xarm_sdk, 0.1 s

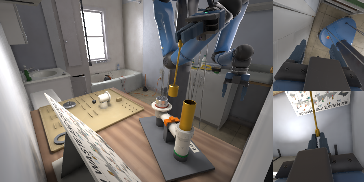R 537 -227 1267, 49 -79 -37, 84 53 -1, 11. L 308 155 970, 11 -3 -99, -64 -77 -5, 70. Base. Camera 925 -356 1268, -92 0 -39, 0 100 -1
right.set_servo_cartesian([537.4, -226.9, 1266.5, -178.1, 68.0, 124.1])
right.set_gripper_position(99)
left.set_servo_cartesian([308.4, 154.7, 970.3, -176.9, -6.0, -40.1])
left.set_gripper_position(633)
base.move(0.0, 0.0, 0.0)

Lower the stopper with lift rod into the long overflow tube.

right.set_servo_cartesian([555.2, -196.7, 1281.6, -180.3, 66.1, 122.6])
right.set_gripper_position(4)
left.set_servo_cartesian([308.1, 154.6, 970.5, -177.0, -6.1, -40.1])
